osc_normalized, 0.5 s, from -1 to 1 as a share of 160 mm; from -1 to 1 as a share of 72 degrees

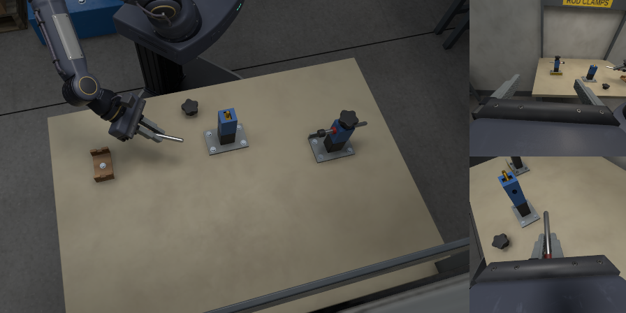R 263 -531 122, 71 23 -67, 30 -95 0, 11. L 338 230 326, 69 -71 -16, -72 -69 -4, 110. Base. Camera 647 -891 1074, -17 39 -90, 87 50 5

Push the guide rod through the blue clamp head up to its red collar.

[0.259, 0.295, -0.020, 0.001, 0.000, 0.280, 1.00, 0.000, 0.000, 0.000, 0.000, 0.000, 0.000, -1.00, 0.000, 0.000, 0.000]
